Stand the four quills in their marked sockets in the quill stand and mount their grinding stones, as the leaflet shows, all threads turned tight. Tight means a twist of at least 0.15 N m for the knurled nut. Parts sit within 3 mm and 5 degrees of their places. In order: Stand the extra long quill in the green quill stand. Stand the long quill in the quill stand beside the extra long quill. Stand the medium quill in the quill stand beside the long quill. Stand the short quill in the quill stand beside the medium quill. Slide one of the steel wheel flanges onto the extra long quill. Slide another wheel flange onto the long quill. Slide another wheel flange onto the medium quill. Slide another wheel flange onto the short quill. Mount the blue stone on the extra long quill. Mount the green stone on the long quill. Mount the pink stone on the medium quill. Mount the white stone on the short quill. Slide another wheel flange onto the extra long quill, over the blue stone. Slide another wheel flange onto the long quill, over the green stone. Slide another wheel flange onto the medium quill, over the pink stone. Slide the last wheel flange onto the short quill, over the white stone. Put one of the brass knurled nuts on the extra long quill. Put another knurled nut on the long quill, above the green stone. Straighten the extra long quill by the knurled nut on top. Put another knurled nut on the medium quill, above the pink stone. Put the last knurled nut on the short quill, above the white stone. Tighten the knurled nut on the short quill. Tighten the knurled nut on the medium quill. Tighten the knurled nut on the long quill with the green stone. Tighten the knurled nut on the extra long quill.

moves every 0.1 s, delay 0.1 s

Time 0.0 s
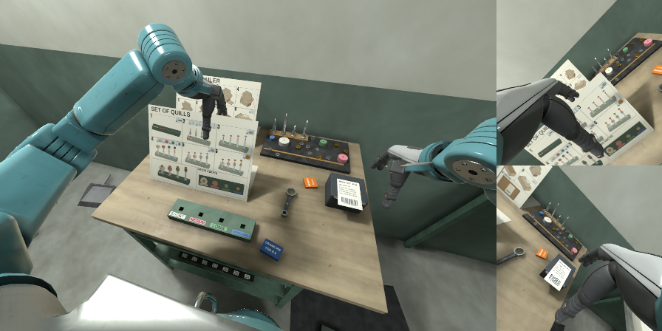C547 R579587318500600500528500596096t515488623i524605624m506606625e619568246 L476573360500600500472500404096t515512623i521394624m504394625e409560312 E516547

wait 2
Ri501500500
Ri502500500m501500500
Rm502500500
Rm502500500
hold
Ri501500500
hold
Ri500498501
R508495497t500505501i500491501m500494500
R519487494500501500500t500511501i500486501m500488500
R533484489500502500500t500512501i500488500m500488500
R545488485500502500500t500513500i500490500m500488500
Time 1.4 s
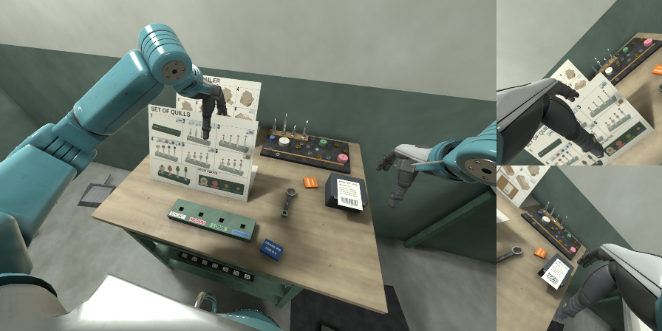C547 R585584316500600500529500596085t515496624i524593626m506598625e623565241 L476573360500600500472500404096t515512623i521394624m504394625e410560312 E516547

R551493483500502500500t500512500i500489500m500488500
R553494483500502500500t500512500i500489500m500488500
R553494483500502500500t500512500i500489500m500488500
R553494483500503500500t500511500i500488500m500488500
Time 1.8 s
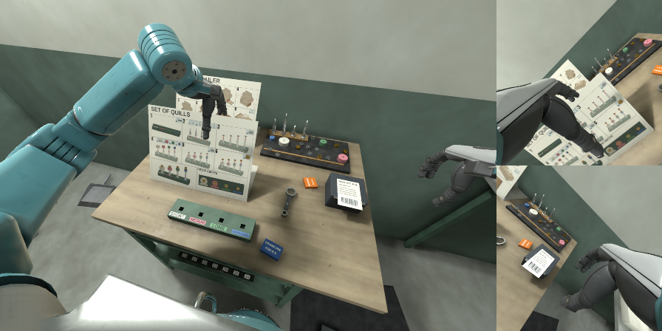C547 R606580309500600500532500595056t515511624i524580626m506583625e630557223 L476573360500600500472500404096t515512623i521394624m504394625e409560312 E516547

R553494483t500510500i500488500m500488500
R553494483500502500500t500509500i500494500m500488500
R553494483500503500500t500509500i500495500m500495500
R552494482t500503500m500496500
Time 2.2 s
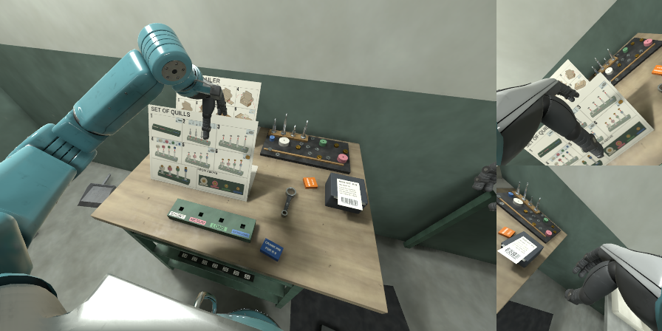C547 R629578302500600500535500594030t515523625i524568626m506568626e632547208 L476573360500600500472500404096t515512623i521394624m504394625e409560312 E516547

R552494482500502499500t500504500
R551494483500502499500t500503499i500497499m500497499
R544500486500502500500t501508498i500495499m500495499
R533508490500502500500t500501500i500500499m501500500
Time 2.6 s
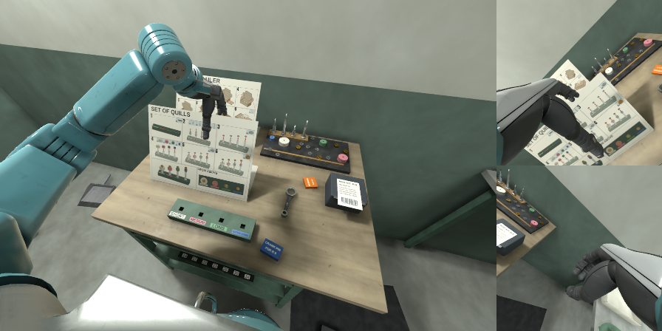C547 R651575295500600500538500593022t515528624i524564625m506565625e632539201 L476573360500600500472500404096t515512623i521394624m504394625e409560312 E516547

R520509494i500502501m500502501
R508505497500501499500i500503501
R501501499m500501500
hold
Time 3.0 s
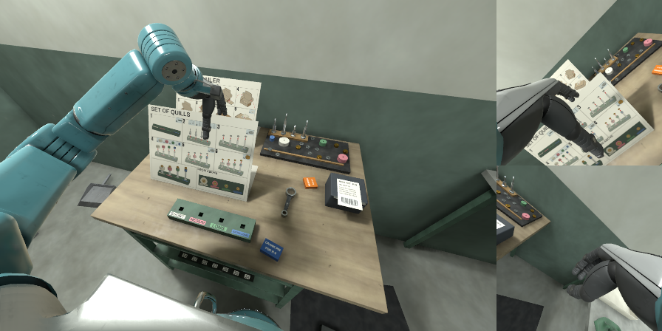C547 R658578292500600500539500592022t515529624i524566626m506565626e632538200 L476573360500600500472500404096t515512623i521394624m504394625e409560312 E516547

hold
B500500503
B500499510
B501498519
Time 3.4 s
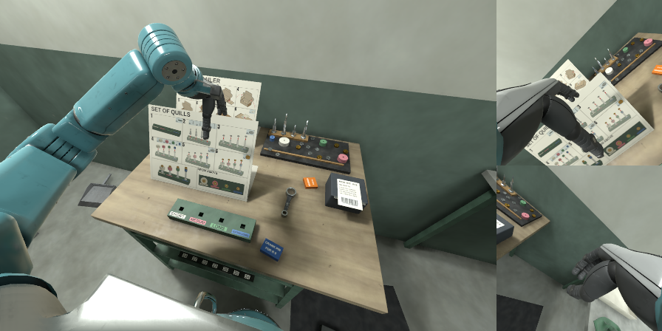C547 R658578292500600500539500592022t515529624i524566626m507565625e632538201 L476573360500600500472500404096t515512623i521394624m504394625e409560312 E516547

B502498529
B502497539
B502496547
B502495555
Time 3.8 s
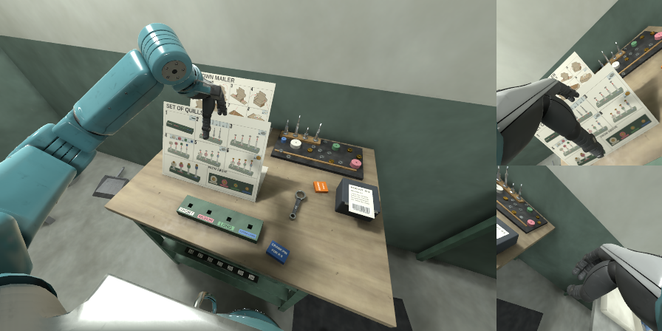C547 R658578292500600500539500592022t515529624i524566626m507565625e633538203 L476573360500600500472500404096t515512623i521394624m504394625e408560310 E516547

B502495561
B503495567
B504494571
B504494575
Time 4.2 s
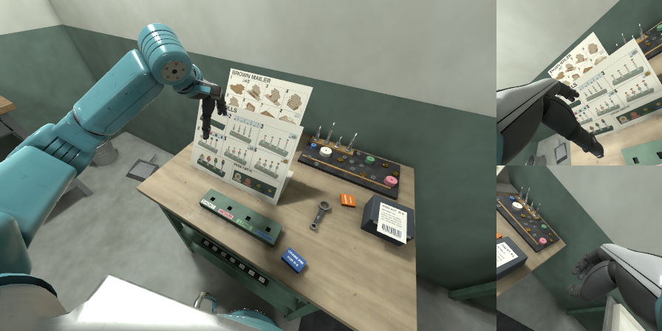C547 R658578292500600500539500592022t515529624i524566626m507565625e633538204 L476573360500600500472500404096t515512623i521394624m504394625e407560310 E516547

B503494578
B503494579
B503494578
B504494576
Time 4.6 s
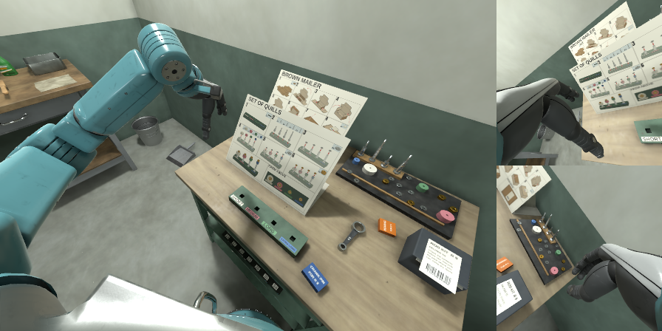C547 R658578292500600500539500592022t515529624i524566626m507565625e633538204 L476573360500600500472500404096t515512623i521394624m504394625e407560310 E516547

B504494574
B503494571
B503494566
B503495559
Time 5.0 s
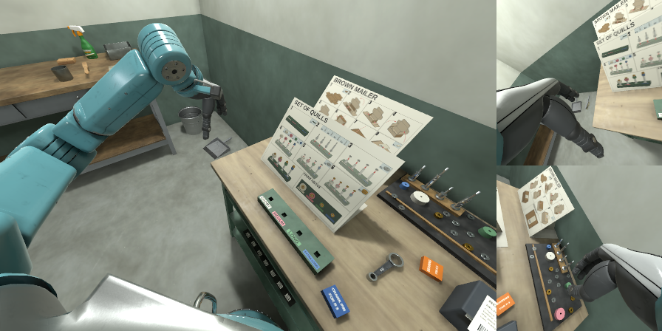C547 R658578292500600500539500592022t515529624i524566626m507565625e633538203 L476573360500600500472500404096t515512623i521394624m504394625e408560310 E516547

B502496552
B502497545
B501497536
B501498527
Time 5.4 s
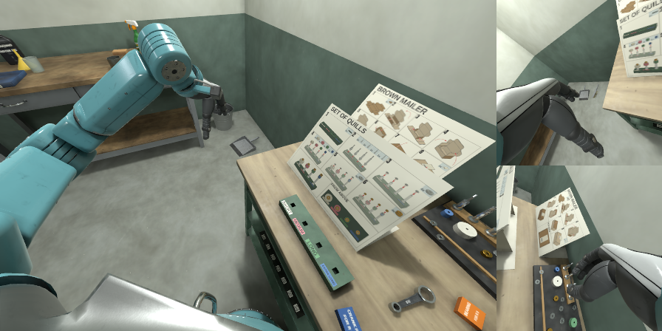C547 R658578292500600500539500592022t515529624i524566626m507565625e632538202 L476573360500600500472500404096t515512623i521394624m504394625e409560311 E516547

B501498517
B500499508
hold
hold
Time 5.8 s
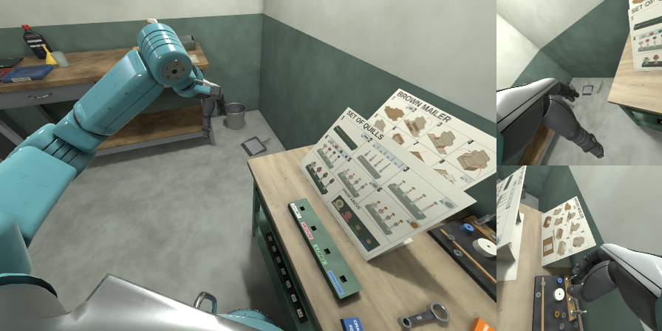C547 R658578292500600500539500592022t515529624i524566626m507565625e632538200 L476573360500600500472500404096t515512623i521394624m504394625e409560312 E516547

hold
hold
hold
R500503500 L500503500e501505500
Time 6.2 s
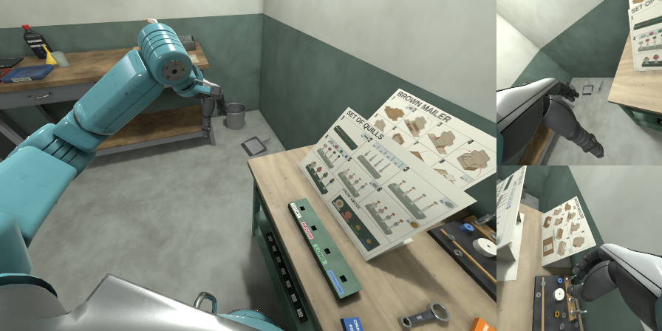C547 R658578292500600500539500592022t515529624i524566626m507565625e632538200 L476573360500600500472500404096t515512623i521394624m504394625e409560312 E516547

R500509500e500507500 L500509500e503514501
R500517501e500512500 L500517501e504523502
R500523501e500514500 L500523501e504528503
R500526501e500513500 L501527501e503531502
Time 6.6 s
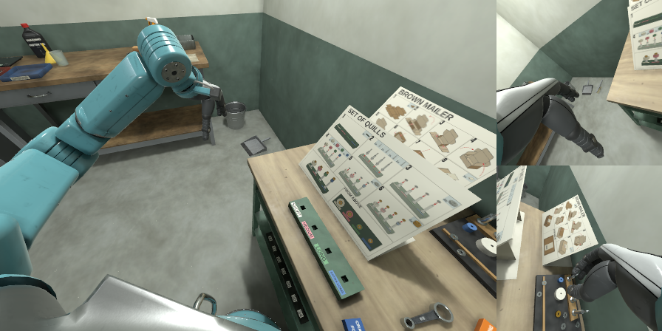C547 R658579291500600500539500592022t515529624i524566626m507565625e632538199 L476574359500600500472500404096t515512623i521394624m504394625e410564312 E516547

R500527500e500511500 L500527500e503531502
R500524500e500510500 L500524500e503528503
R500521500e500510501 L500522500499500500500e502526504
R500520500499500500500e500511501 L500520500e502524505
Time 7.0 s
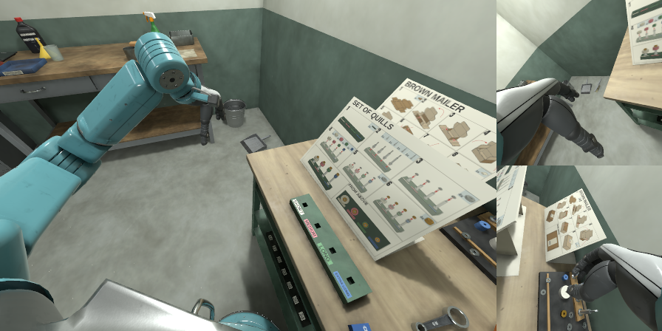C547 R657580288500600500539500592022t515529624i524566626m507565625e631533196 L475575356500600500472500404096t515512623i521394624m504394625e410567310 E516547

R500522500e499511501 L500521500e502526504
R500521500e499510501 L500521500e502526504
R500521500e499510500 L500521500e502525504
R500520500e499510500 L500520500e502524505
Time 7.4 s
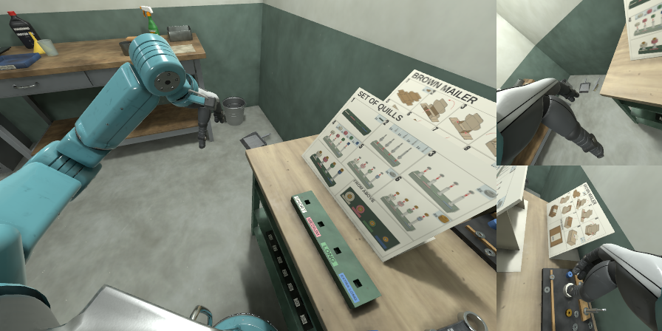C547 R656580285501600499539501592022t515529624i524566626m507565625e630528193 L474575353500600499472499404096t515512623i521394624m504394625e410568308 E516547

R500520500e498510500 L500520500e502525505
R500518499e498510500 L500518500e503525506
R500514499501500500500e497510499 L500514499e505523507
R500507499e498506499 L500507499501500500500e504515506
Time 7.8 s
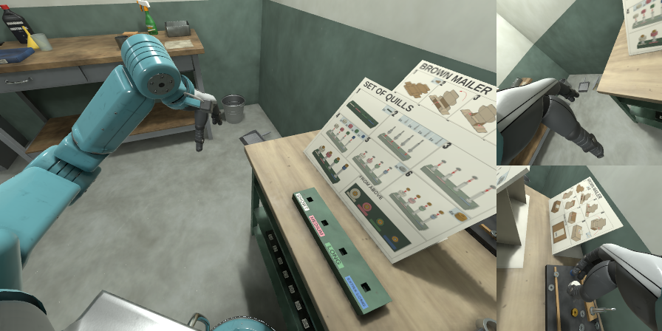C547 R655579281501600499539500592022t515529624i524566626m507565625e628523189 L473574349500600499472499404096t515512623i521394624m504394625e410569307 E516547

L500501499e503506502
hold
hold
hold
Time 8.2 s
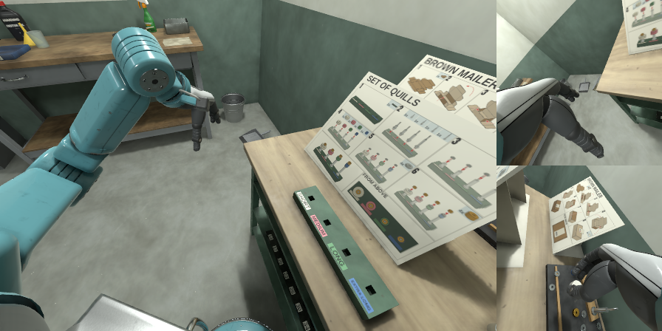C547 R654577280501600500539500592022t515529624i524566626m507565625e627521188 L473572348500600500472500404096t515512623i521394624m504394625e411569307 E516547

hold
E493499
E472495
R500500500 E441490
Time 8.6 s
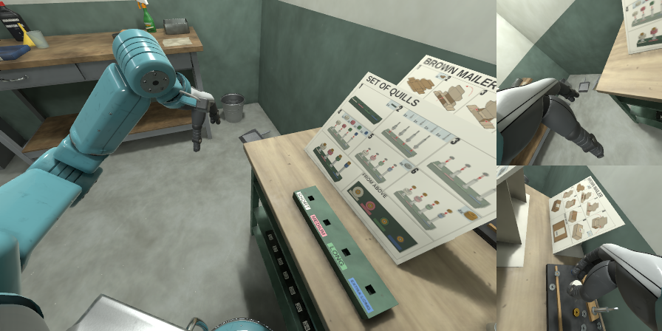C547 R654577283501600500538500593022t515529624i524566626m507565625e628521190 L471573347500600500473500404096t515512623i521394624m504394625e409569305 E515547

E408484
E381479
E365477
E361476
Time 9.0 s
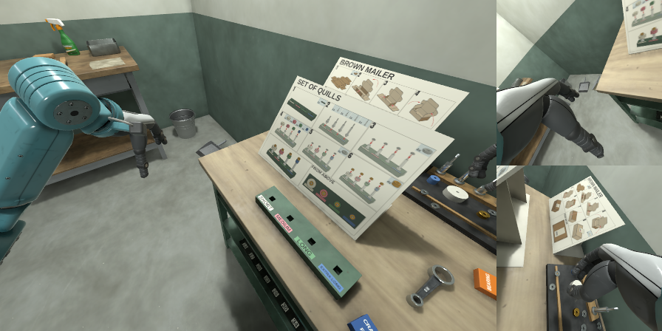C543 R620579339501600500498500600022t515529624i524566626m507565625e633523243 L427574325500600500514500401096t515512623i521394624m504394625e387570262 E492543

E369477
E389481
E420486
hold
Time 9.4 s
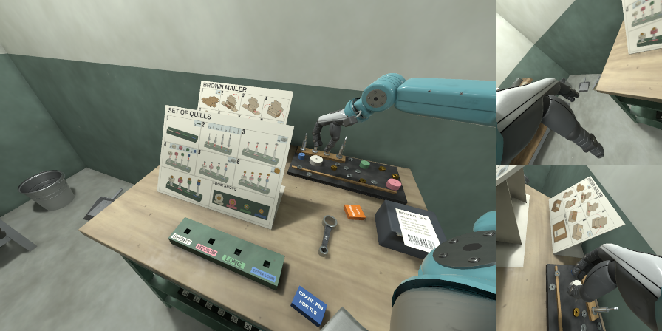C538 R552581382500600500450500586022t515529624i524566626m507565625e609525305 L389576277500600500560500420096t515512623i521394624m504394625e385572203 E463538

hold
hold
hold
hold
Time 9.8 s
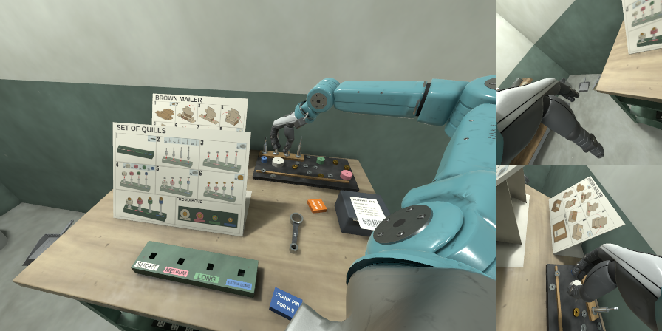C536 R527581388500600500437500578022t515529624i524566626m507565625e596525321 L383577259500600500572500430096t515512623i521394624m504394625e390573185 E454536

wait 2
R500489511
R501479522
R501478531
R503482536501501500500e475564526
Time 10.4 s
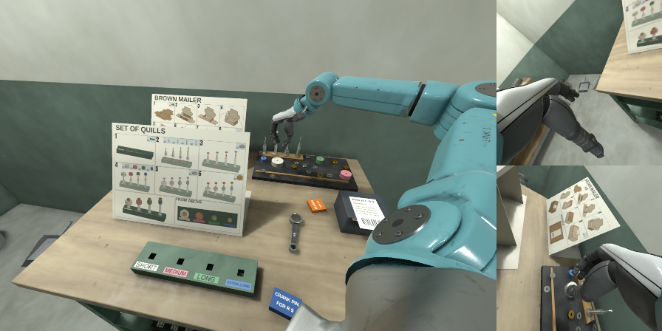C536 R527576394500600501437500578022t515529624i524566626m507565625e593534326 L383577259500600500572500430096t515512623i521394624m504394625e390573185 E454536

R505486540500504500500
R504486544500507500500
R501487546500510499500
R501491546501511499500
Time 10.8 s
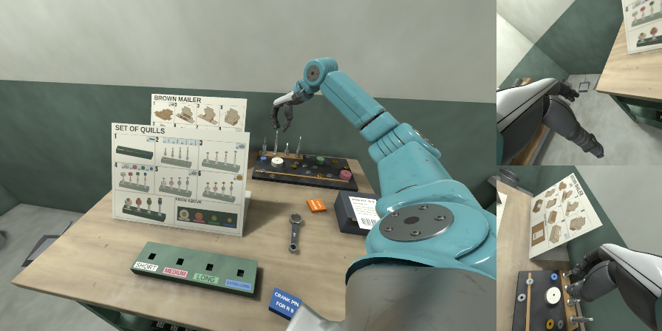C536 R529569412499600500442500582022t515529624i524566626m507565625e573553338 L383577259500600500572500430096t515512623i521394624m504394625e390573185 E454536

R501500542501511499500
R502513534501512498500
R502524524501512498500
R502529513502512499500
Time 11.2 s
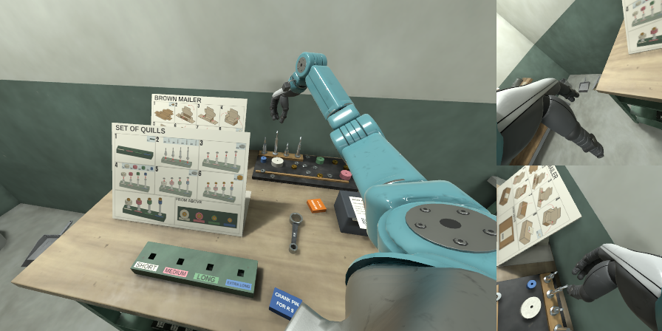C536 R530572427500600498456501590022t515529624i524566626m507565625e558550343 L383577259500600500572500430096t515512623i521394624m504394625e390573185 E454536

R501530505502510500500
R501530501
R501529501
R500528501
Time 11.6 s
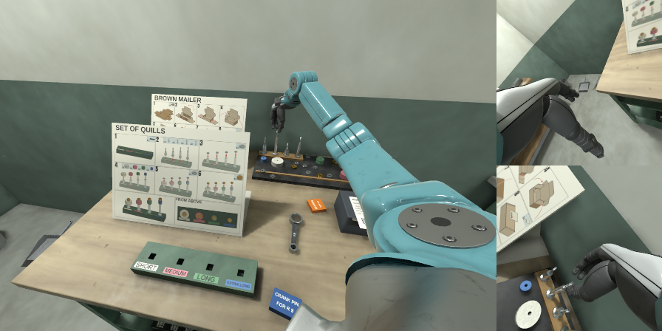C536 R530585429500600500466500594022t515529624i524566626m507565625e561557341 L383577259500600500572500430096t515512623i521394624m504394625e390573185 E454536

R500523500
R500512500
hold
hold
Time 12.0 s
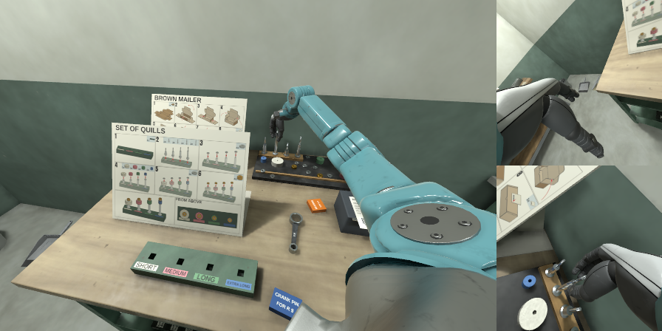C536 R530593430500600500466500594022t515529624i524566626m507565625e562559341 L383577259500600500572500430096t515512623i521394624m504394625e390573185 E454536

hold
R500509500t500505500i500494500m500496500
R500517499m500495500
R500515499t500505500i500493500m500495500
R500507500t500505500i500493500m500495500
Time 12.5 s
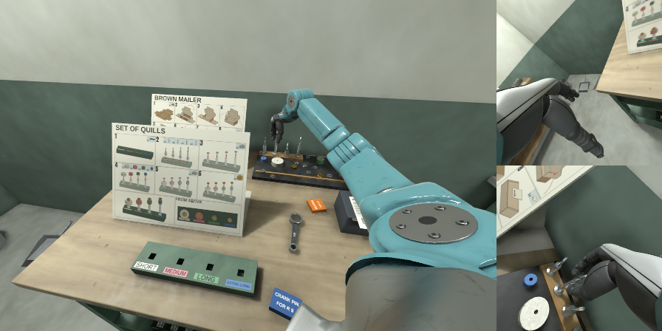C536 R530597429500600500466500594014t515533624i524560626m507562625e562561340 L383577259500600500572500430096t515512623i521394624m504394625e390573185 E454536

Ri500493500m500495500
Rt500505500i500493499m500495500
Rt499500500m500495500
Rt500505499m500498499
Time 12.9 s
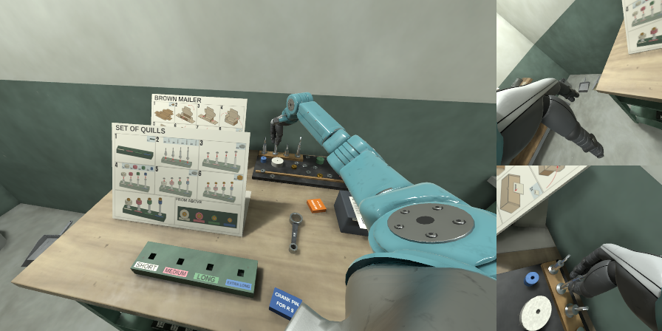C536 R530598429500600500466500594005t515535625i524553626m507556626e562562340 L383577259500600500572500430096t515512623i521394624m504394625e390573185 E454536

Rt501511496i499496498m499497497
Rt502518493i498494497m499495496
Ri498493497m499493496
R501498500t502514495m500491497
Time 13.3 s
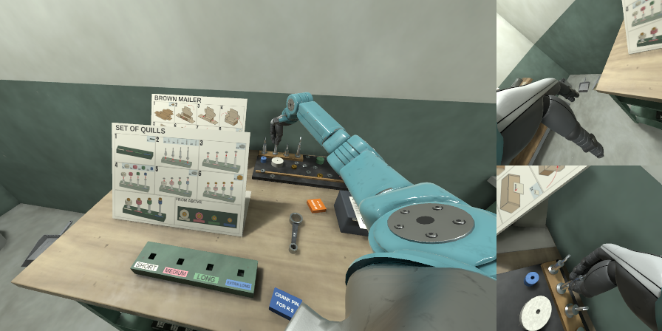C536 R530598429500600500466500594001t515538624i524552625m506557625e562562340 L383577259500600500572500430096t515512623i521394624m504394625e390573185 E454536

R500487500500498500500m500491496
R500474497500494500500i498495498
R499470484500484500500t501513495m499490495
R499473469500474500500
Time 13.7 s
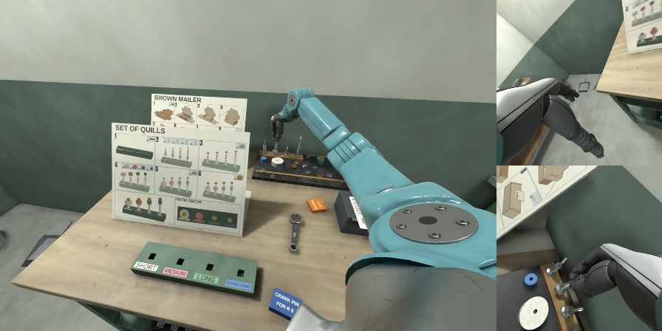C536 R530591428500600500460500592000t516539624i524551625m506557625e564559340 L383577259500600500572500430096t515512623i521394624m504394625e390573185 E454536

R499481458500468500500
R498489453499467500500
R497494451499467500500
R497495451499467500500
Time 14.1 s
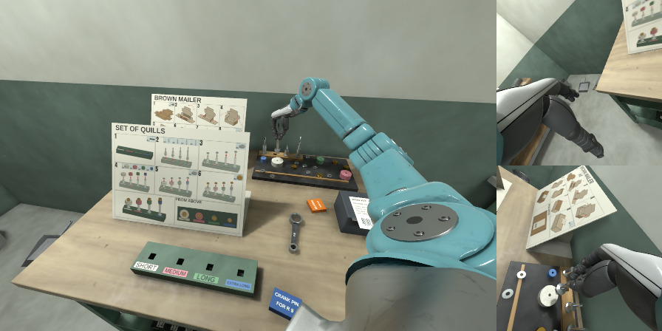C536 R529584411500600501424500565000t515539624i524551625m505557625e579558334 L383577259500600500572500430096t515512623i521394624m504394625e390573185 E454536

R498496450499468500500
R498496450499468500500
R496496450498468500500
R495496450498468500500
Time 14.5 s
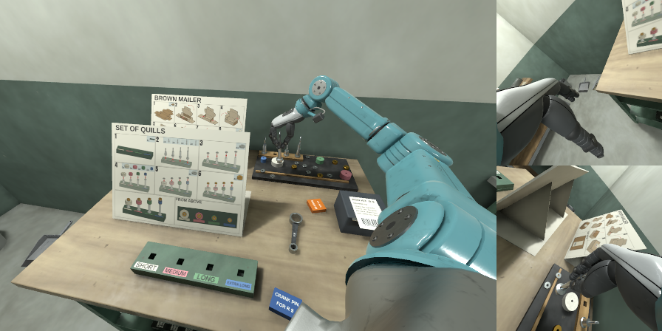C536 R528582390501600501403501524000t515539624i524551625m505557625e588555329 L383577259500600500572500430096t515512623i521394624m504394625e390573185 E454536

R493496450499469500500
R492496450499469500500
R490496451499469500500
R488496452498470500500
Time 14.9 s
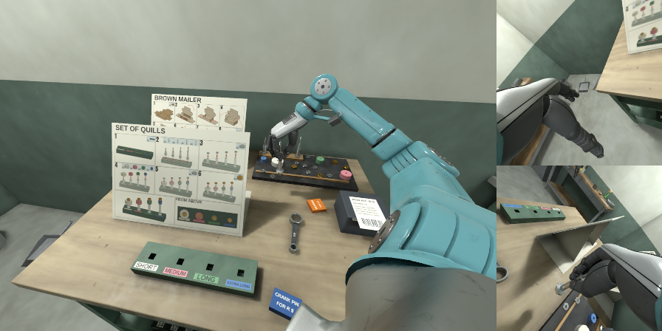C536 R525580369501600501402501478000t515539624i524551625m505557625e588560327 L383577259500600500572500430096t515512623i521394624m504394625e390573185 E454536

R487496452498470500500
R485496452499470500500
R483496453499471500500
R482496454499472500500
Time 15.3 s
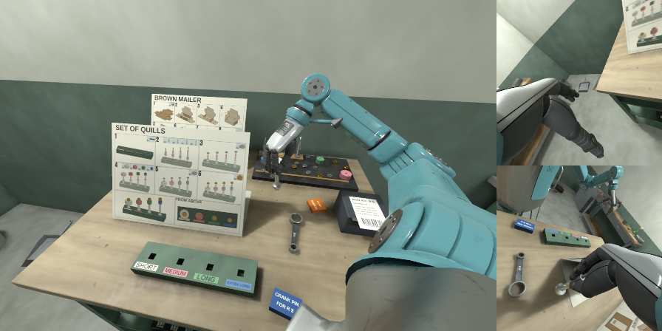C536 R520579352500600501418501443000t515539624i524551625m505557625e587559328 L383577259500600500572500430096t515512623i521394624m504394625e390573185 E454536

R481496455499472500500
R479495456499472501500e473509515
R477495456499473501500e465513516
R476496456499473500500e462509517
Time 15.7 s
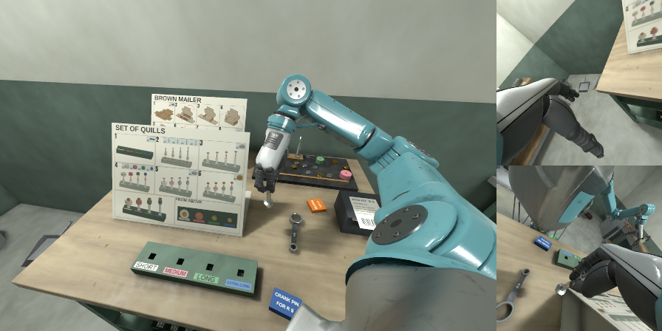C536 R511577330500600501451501413000t515539624i524551625m505557625e577560335 L383576259500600500572500430096t515512623i521394624m504394625e390573185 E454536

R476497456499473500500e460504516
R477499457499474500500t500513495e458501515
R478503459499474500500e457501512
R480510462499475500500e457504508
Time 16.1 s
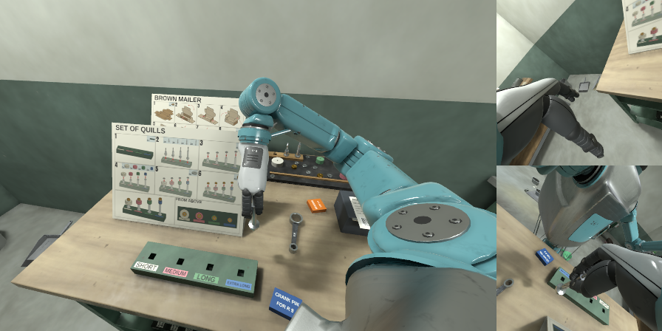C536 R501576312501600501489501401000t515539623i524551625m505557625e558561341 L383576259500600500572500430096t515512623i521394624m504394625e390573185 E454536

R484519469499475501500e464505504
R489526479499476501500e473504501
R494528490499480500500e486501501
R498525497500485500500e493501500
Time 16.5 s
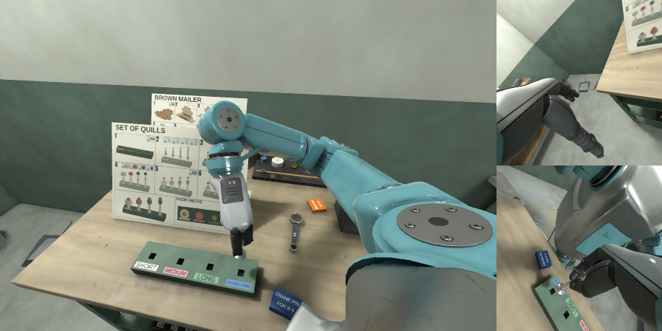C536 R495585300500600500525500403000t515539623i524551625m505557625e546563342 L383576259500600500572500430096t515512623i521394624m504394625e390573185 E454536

R500515500500492500500e499500500
R501505500
hold
R500499500500500501500
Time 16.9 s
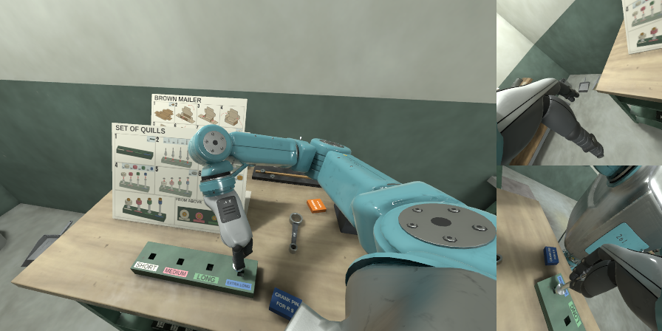C536 R495591300501600500535500406000t515539623i524551625m505557625e546563342 L383577259500600500572500430096t515512623i521394624m504394625e390573185 E454536

hold
R500500500
R501502500499500499500t499512496i499495499m500490495
R501504500498500499500
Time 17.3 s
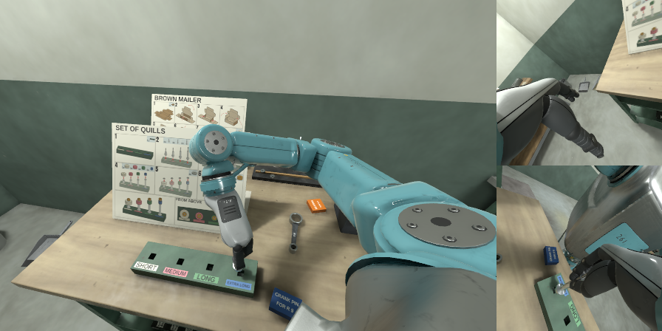C536 R495591300500600500535500406000t515539623i524551625m505557625e546563342 L383577259500600500572500430096t515512623i521394624m504394625e390573185 E454536

R501505500498500499500
R501506500498499499500
R501504500
R500502500
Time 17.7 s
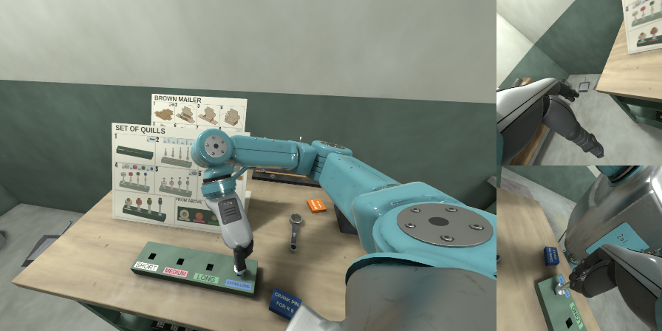C536 R495593300502600497535496407000t515538624i524550625m506556625e547565341 L383577259500600500572500430096t515512623i521394624m504394625e390573185 E454536

R500503500
R500504500
R500505500
R500506500
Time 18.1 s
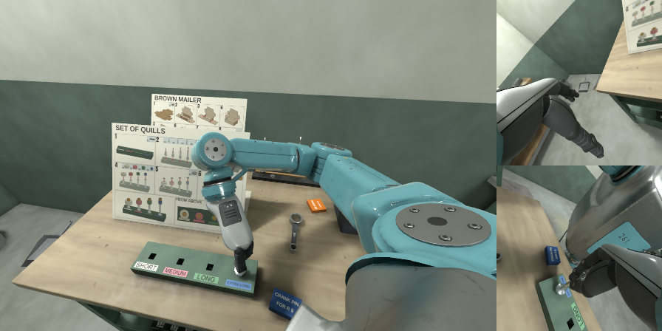C536 R495595300502600497536496407000t515538624i524550625m506557625e547565341 L383577259500600500572500430096t515512623i521394624m504394625e390573185 E454536

R500506500
R500506500
Rt501513495i499497498m500489494
R500502500
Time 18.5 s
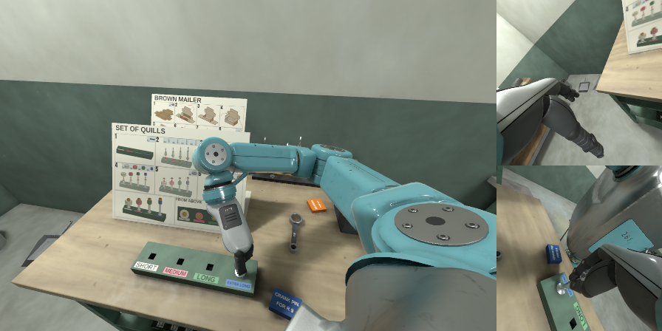C536 R495597300502600497536496407000t514538624i524549625m506557625e547566341 L383577259500600500572500430096t515512623i521394624m504394625e390573185 E454536

Rt500510496i499499499m500491495
R500500500t500509497i499500500m499493496
Rt500508498m499493497
R500499500t500503499i500499500m500497499
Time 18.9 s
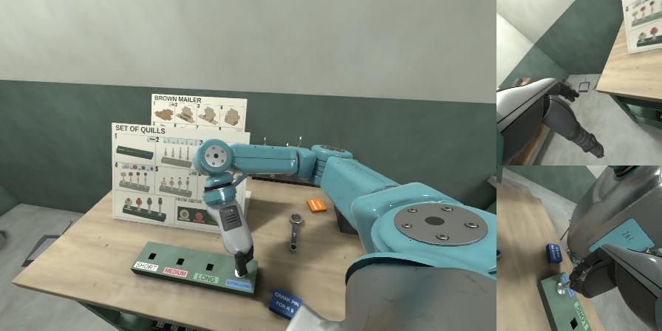C536 R495598300502600497536496407000t514538624i524550625m506557625e548566341 L383577259500600500572500430096t515512623i521394624m504394625e390573185 E454536

R500498500t500499500i500499500m501500500
R500496500i500501500m501501500
R500495500t500498500i500502500m500501500
R500485500t500498500i500503500m500501500
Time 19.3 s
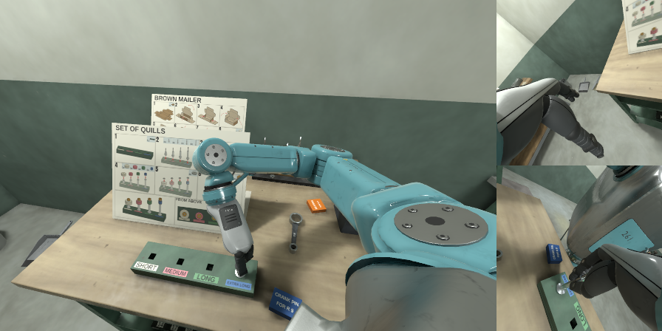C536 R495597300502600497536496407004t514536624i524551625m507560626e547566341 L383577259500600500572500430096t515512623i521394624m504394625e390573185 E454536

R500471500t500497500i501504500m500503499
R499461500500502500500t501491500i501513501m500508499
R500457500500504500500t501492500i500513500m500506499
R501455502500513500500t501495500m500503500
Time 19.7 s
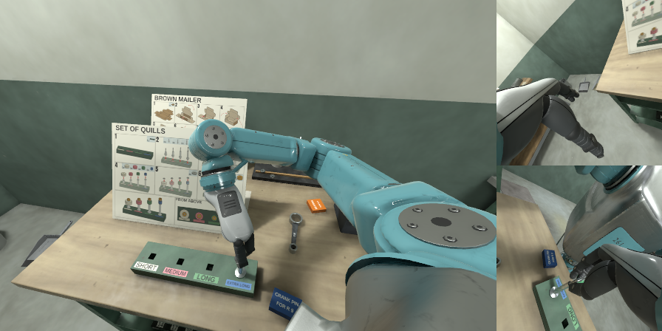C536 R495586300501600497535497406013t514532624i525556625m507563625e545562342 L383577259500600500572500430096t515512623i521394624m504394625e390573185 E454536

R502454504500523500500i499504500
R506457511500530500500e529473502
R511462521500532500500e540475499
R516470532499532500500e547479493
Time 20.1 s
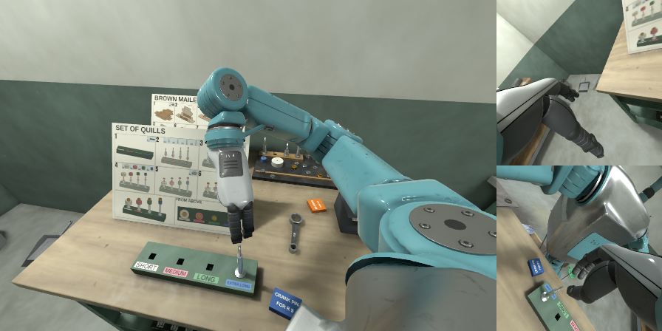C536 R497565304500600497500497400024t515527624i524566625m507566625e556549344 L383577259500600500572500430096t515512623i521394624m504394625e390573185 E454536

R519479541499531500500
R522488546500531500500
R523495548501531499500
R524500549501532499500
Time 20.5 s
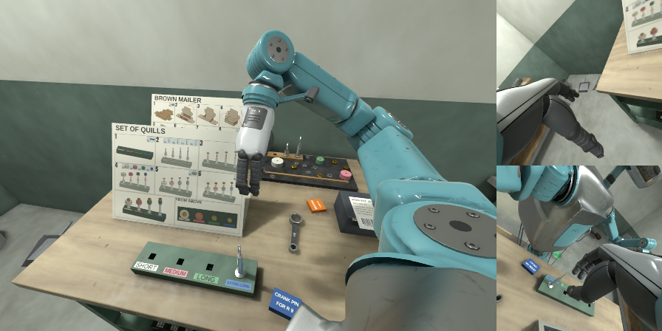C536 R505557321498600497455496411024t515527624i524566625m507566625e576544337 L383577259500600500572500430096t515512623i521394624m504394625e390573185 E454536

R524503549501532499500
R524504549501531500500
R523505550501531500500
R523506550501531499500
